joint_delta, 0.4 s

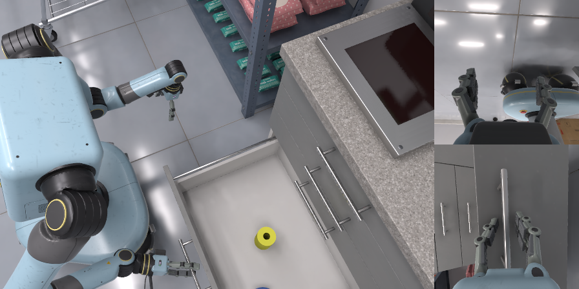R joints -34 16 115 -97 -35 24, 304 -404 191, 85 -43 -31, -34 0 -94, 34. L joints 29 0 92 0 -115 0, 432 241 111, -31 0 -95, 0 -100 0, 104. Torso joints 52. Camera 334 -520 1443, 16 36 -92, 92 -40 0

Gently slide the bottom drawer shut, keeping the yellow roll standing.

R500499500501500499466
